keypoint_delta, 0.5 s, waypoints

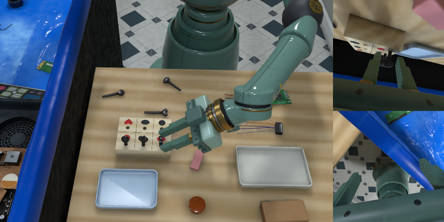R -182 517 825, 0 100 0, -82 0 57, 110. L 11 663 430, -83 56 -8, 10 1 -100, 29. Camera 721, 1 79 61, 100 -2 0

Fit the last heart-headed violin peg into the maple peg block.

L504491502500501498500502498
